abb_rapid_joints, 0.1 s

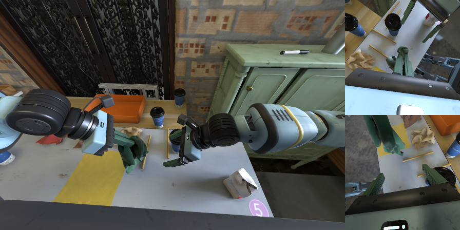R joints 107 36 -100 125 75 -37 9, 375 25 232, 7 71 -71, 100 -10 0, 103. L joints 123 69 -98 142 92 -54 7, 357 156 302, 22 -53 -82, -92 -39 0, 3. Torso joints 459. Base. Head 3 45. Camera 161 4 629, 71 4 -71, 5 -100 0
T_ROB_R: MoveAbsJ [106.7,36.2,-99.9,125.2,74.6,-37.1,8.9], vmax, fine, tool0;
T_ROB_R: g_MoveTo 102.8;
T_ROB_L: MoveAbsJ [122.5,68.5,-98.0,141.6,92.1,-53.8,6.8], vmax, fine, tool0;
T_ROB_L: g_MoveTo 2.9;
Set_torso [459.4];
Set_base [0.0,0.0,0.0];
Set_head [3.1,45.1];

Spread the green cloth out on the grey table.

T_ROB_R: MoveAbsJ [106.4,33.5,-100.1,118.1,90.4,-35.2,-11.9], vmax, fine, tool0;
T_ROB_R: g_MoveTo 83.4;
T_ROB_L: MoveAbsJ [122.6,68.5,-98.0,141.7,92.0,-53.8,6.9], vmax, fine, tool0;
T_ROB_L: g_MoveTo 0.0;
Set_base [-0.1,0.0,0.0];
